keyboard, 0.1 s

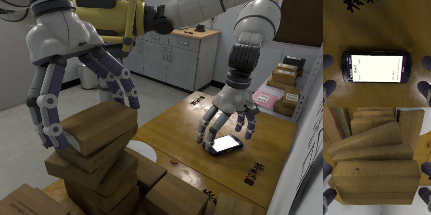R -148 284 430, 30 93 -23, 61 0 80, 182, tips 29 -104 234, 29 103 235, -29 104 235, -29 -104 235. L 286 538 708, 0 100 0, -90 0 -43, 180, tips 29 103 235, 29 -103 235, -29 -103 235, -29 103 234. Camera 591, 2 50 87, 100 -4 0

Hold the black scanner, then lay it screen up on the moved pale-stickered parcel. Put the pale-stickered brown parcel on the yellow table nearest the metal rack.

L> d1 f5
